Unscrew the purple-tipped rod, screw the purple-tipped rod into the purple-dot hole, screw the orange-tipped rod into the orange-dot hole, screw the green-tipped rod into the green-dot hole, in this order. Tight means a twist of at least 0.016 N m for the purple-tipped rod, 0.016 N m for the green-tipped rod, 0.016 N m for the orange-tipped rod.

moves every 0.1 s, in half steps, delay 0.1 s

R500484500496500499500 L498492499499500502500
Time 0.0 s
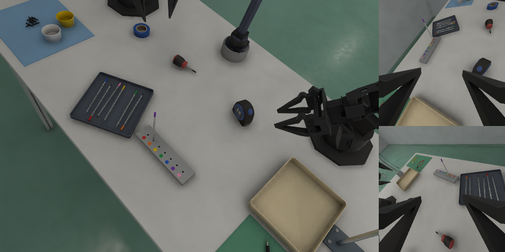C557 R492619402518567428408537511066 L572632340425565509536530588066

R502484497496504495500 L490492497494504501500
R505480494498508489500 L478492493489510502500
R509484492501518478500 L462498491477520497500
R513490490508530466500 L447504490465532496500
R516502489515544454500 L434512495452546494500
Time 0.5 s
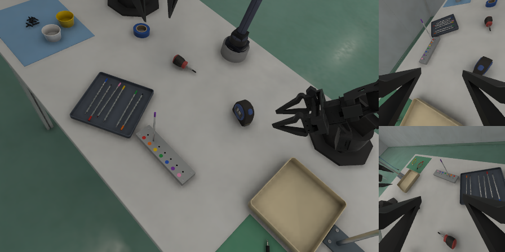C557 R493619402518566427411543517066 L570633340426567509542535583066

R517510488521554446500 L423516499440560493500
R517514488523562440500 L412518504433568492500
R517514488523568437500 L406518504430574492500
R517514488524572435500 L404518505429576494500
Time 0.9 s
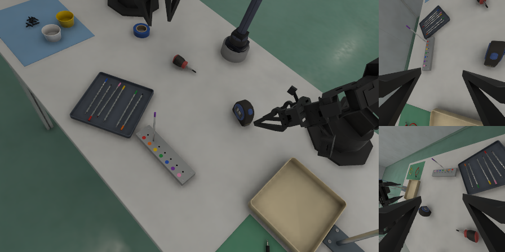C557 R494622401517569430432560543066 L561636340432573510563551558066

R518514489523572437500 L401518505431578495500
R517516488523574437500 L401518505431578495500
R517516488522574439500 L401520508432580496500
R515518486520576440500 L403518509432580496500
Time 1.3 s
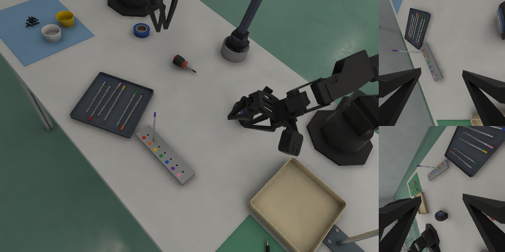C557 R496626400515574434480568571066 L547641341440579509580560505066

R514518488521576443500 L400516510434582498500
R514518488521578443500 L400512510435582496500
R516518489518578443500 L403512509435582496500
R515520486517580445500 L406512509435582496500
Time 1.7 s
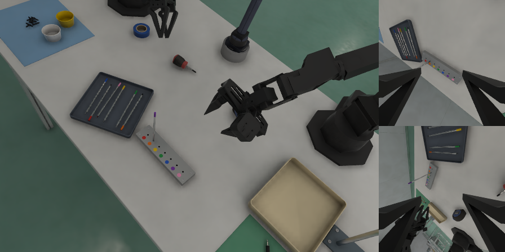C557 R498631399512578438534555576066 L533645342445584505571550450066

R514520485515582446500 L408510508435582496500
R515520484514582448500 L413506509440578497500
R515516484514582448500 L418500508444572498500
R514512485511576453500 L431492508454560501500
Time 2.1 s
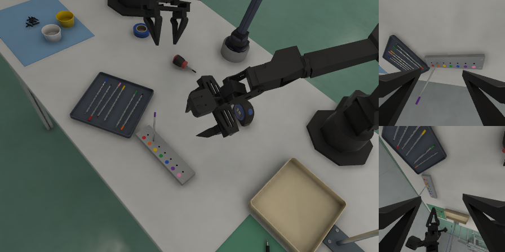C557 R500636398508581442579530554066 L519648343449586499541523412066

R511508486509570459500 L445486506463546502500
R510504487504556468500 L461480505476530505500
R510498490501540476500 L476478505486516505500
R509494492499524484500 L486480505492508504500
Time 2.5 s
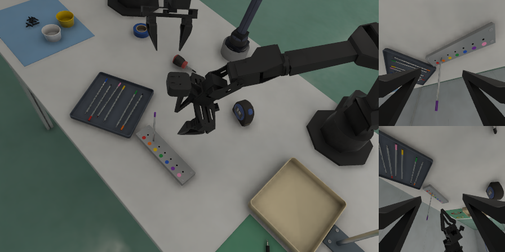C557 R501639396505584445598506518066 L511649344449586495514502401066

R508488493
R505482494
R502478497495502496500
R502476497
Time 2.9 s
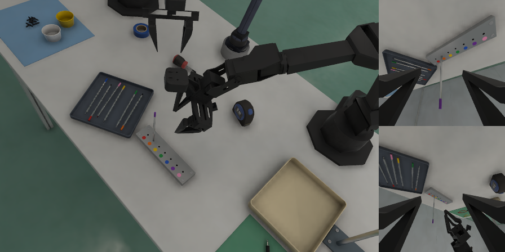C557 R501640396504584446600500508066 L510649344449586494511499401066

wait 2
L489486502501500506460
L483486500501500508460
L471486495500498513460
L457482490500498517500
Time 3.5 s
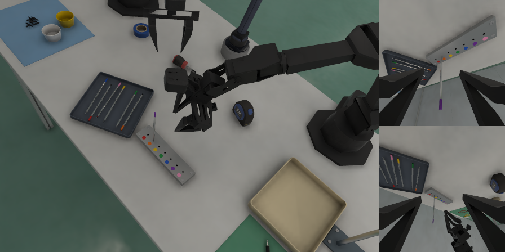C557 R501640396504584446600500507066 L509649345449586494511500401048

L446482489499498522500
L438480488499498524500
L434476490499498524500
L439472491499498524500
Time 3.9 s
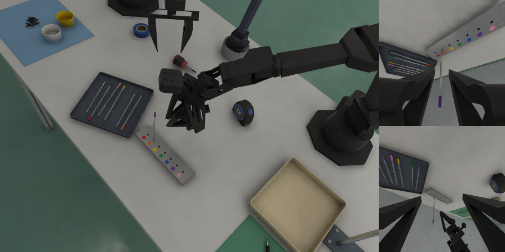C557 R501640396504584446600500507066 L503649343442581493512500401021

L449470491500498520500
L462468494500498517500
L474470495
hold
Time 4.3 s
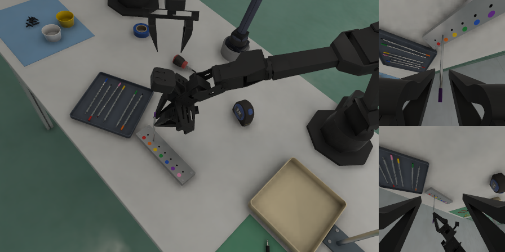C557 R501640396504584446600500507066 L496648343436576493512501401021

L488474496
hold
hold
hold
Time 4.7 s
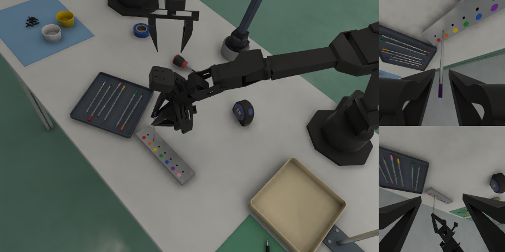C557 R501640396504584446600500507066 L495647343435576493512501401021

L494482501499492504478
L495482504500484503500
L495484504500464503500
L495484504499446502500
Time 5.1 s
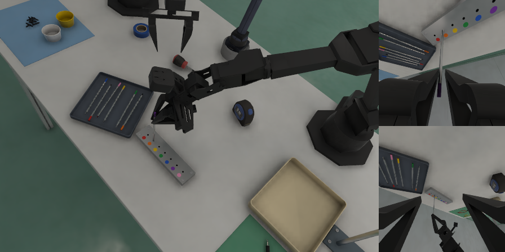C557 R501640396504584446600500507066 L495647343436576488521502402004

L494484498499426502500
L495484496499412502500
L496482495498402503500
L498480496495398504500
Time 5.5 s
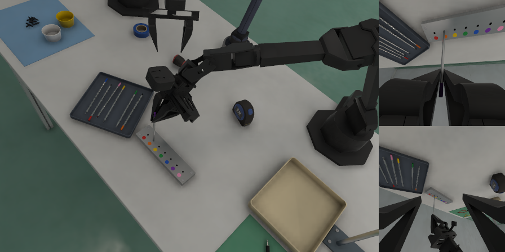C557 R501640396504584446600500507066 L496647342446577466556503417003

L500480497496408505500
L501480498496428505500
L500480500496456505500
hold
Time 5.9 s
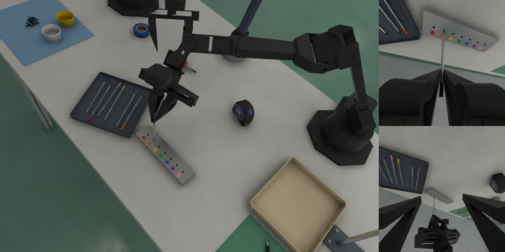C557 R501640396504584446600500507066 L496647341469576443589502455003

hold
L499444502500516510510
L500414503501540516509
L499406504500576517500
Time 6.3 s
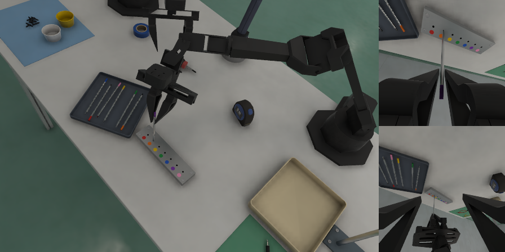C557 R501640396504584446600500507066 L496648342470576443589501454013

L496404505500604517500
L498432506496616515500
L499458504496614512500
L502466501496602512500
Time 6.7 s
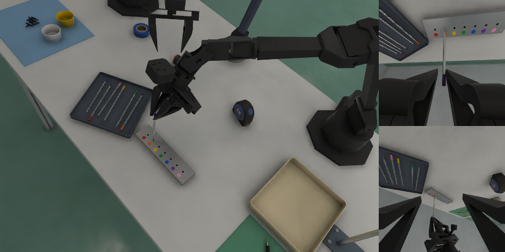C557 R501640396504584446600500507066 L496644343442576472544500410012

L501470498497592510500
L496488495501588506500
L492508497504590501500
L490518500508604499500
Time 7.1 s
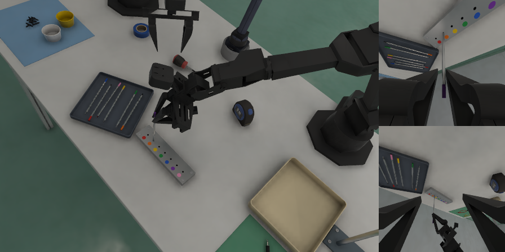C557 R501640396504584446600500507066 L496647344436577504491497400012

L489526504511616496500
L492506507512624501500
L497482508511622506500
L502456504507602510500
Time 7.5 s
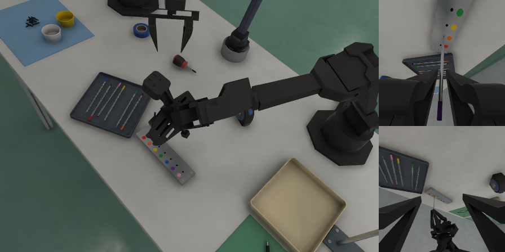C557 R501640396504584446600500507066 L495652345455578543432501426012

L506440502503574512500
L506442499500544510500
hold
hold
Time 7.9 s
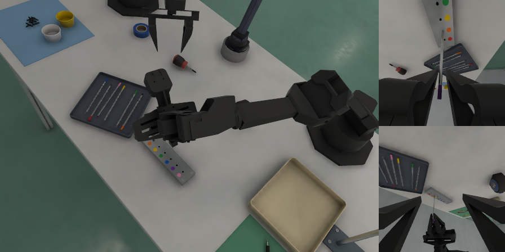C557 R501640396504584446600500507066 L496647345469576557412500452012

hold
L499458504498492509487
L501438506496478515500
L499428504496450515500
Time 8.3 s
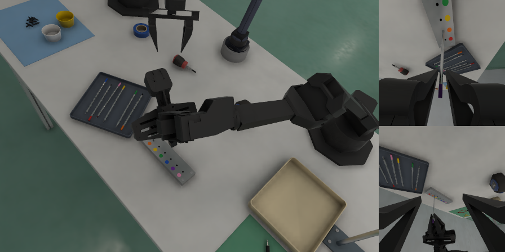C557 R501640396504584446600500507066 L496649345469576557413501451007

L496416502497424518500
L496418499498400516500
L497422498500388517500
L498422496500388517500
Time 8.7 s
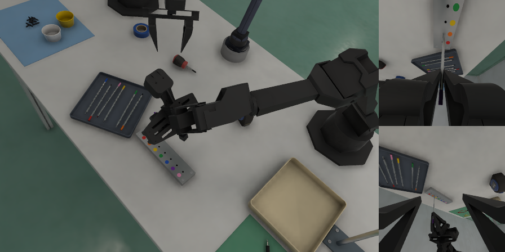C557 R501640396504584446600500507066 L496649344450577539440501420003

L500424497500394517500
L501424498500404517500
L501426498500414517500
L498444499498420513500
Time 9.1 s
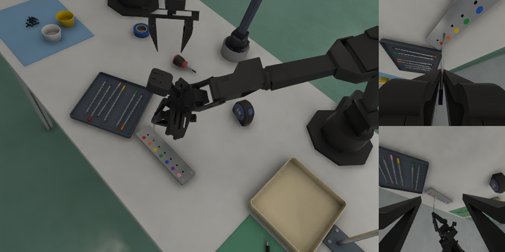C557 R501640396504584446600500507066 L496649343436577505495502400003

L496462499497422508500
L496466499496416505500
L495468496496408505500
L496468495496398505500
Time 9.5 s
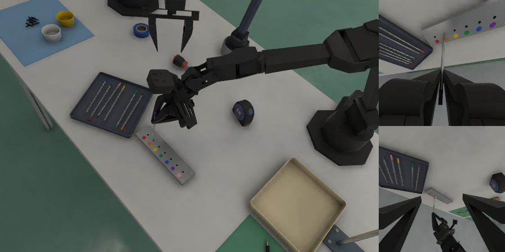C557 R501640396504584446600500507066 L496649342443577472547503412003

L498466496496392505500
L499466494495404506500
L500466497495424506500
L500466497495452506500
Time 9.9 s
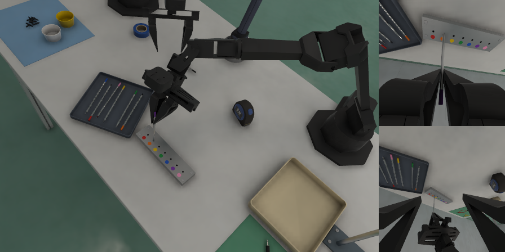C557 R501640396504584446600500507066 L496649342466577447586502448003

hold
hold
L500428500499516512510
L500398500500540517500
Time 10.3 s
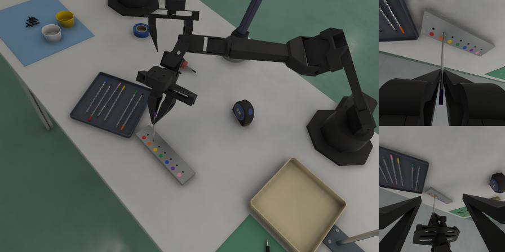C557 R501640396504584446600500507066 L497649341471577443590502457004

L500394503498576519500
L498402503497604518500
L499432504494616515500
L500458503493614512500
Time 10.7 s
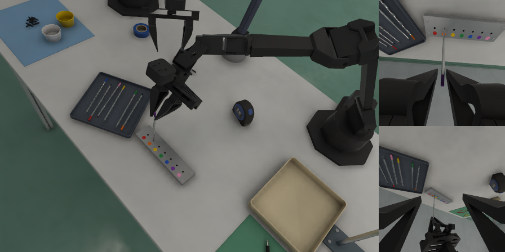C557 R501640396504584446600500507066 L496643343447576463558501419013

L500466500496602512500
L498470496497592510500
L494488495501588506500
L490506497503590502500
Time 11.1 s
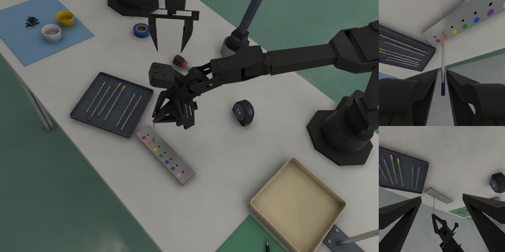C557 R501640396504584446600500507066 L496647343436577495504498400013

L489518502507600500500
L490526507510614497500
L493508510510624500500
L497484508509624504500
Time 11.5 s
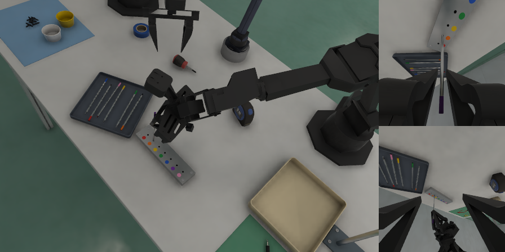C557 R501640396504584446600500507066 L495651344445578528454499411013

L504460505506604509500
L509446502502576511500
L507448500499544512500
L504460501500522510500
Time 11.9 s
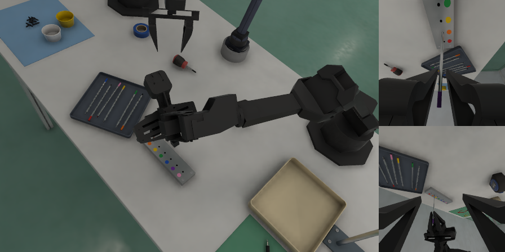C557 R501640396504584446600500507066 L496649345466576555415499448013

hold
hold
L498456503500486507487
L498438506497466510500
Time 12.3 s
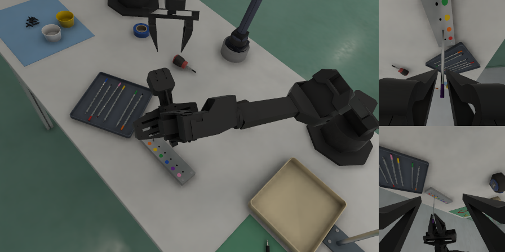C557 R501640396504584446600500507066 L497647345468576557412498453013

L496428505499432512500
L498418503498404513500
L497420500499384514500
L498422499501376516500
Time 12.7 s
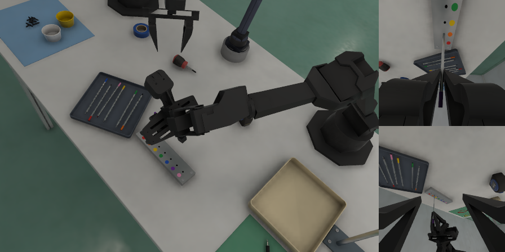C557 R501640396504584446600500507066 L496650344449577537442501418004

R500478497 L501422498500382517500
L500426500500394517500
L498444503498406513500
L495464504498412509500
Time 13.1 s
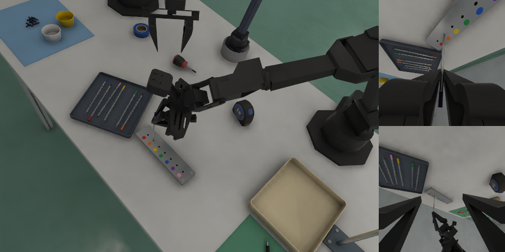C557 R502640396504584446600499507066 L496649343437577504496502400004

L495468504497410508500
R500478497 L494468501495404506500
L495468496496392505500
L498466496495386504500
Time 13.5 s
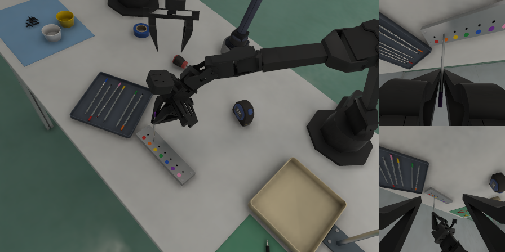C557 R502640396504584446600499507066 L496649342446578468554503416004

L498464496495394506500
L500464497494414508500
L498464499494444508500
hold
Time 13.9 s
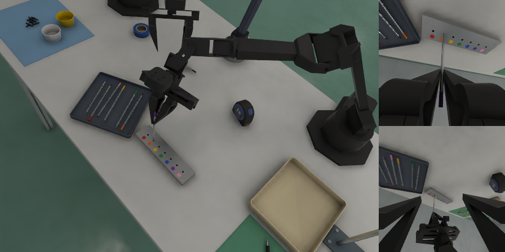C557 R502640396504584446600499507066 L497649342467577446587502451004

L497464500
hold
hold
L497426498499518512510
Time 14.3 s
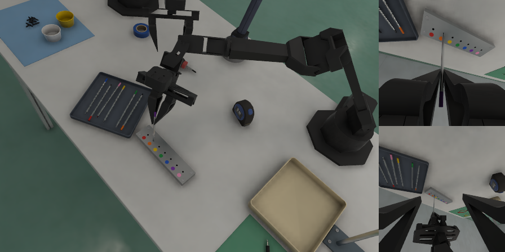C557 R502640396504584446600499507066 L497649342472577443591502458003

L496396495500540517509
L495390496498578519500
L496398499498604519500
L500430503496616515500
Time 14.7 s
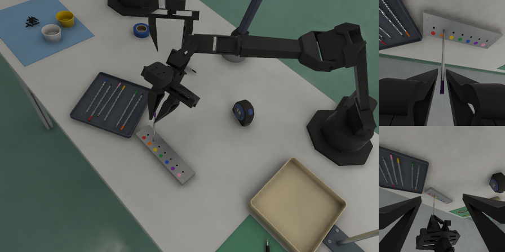C557 R502640396504584446600499507066 L496644342454576455571502430012

L502456504496614512500
L503466502496602512500
L501468498496592512500
L494488498500586507500
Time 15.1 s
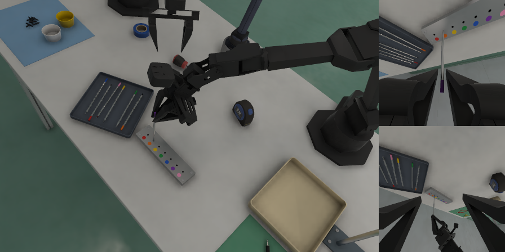C557 R502640396504584446600499507066 L496646343438577485523499403012

L487506500503588502500
L486518505506602499500
L488526509508616496500
L496506509510624500500
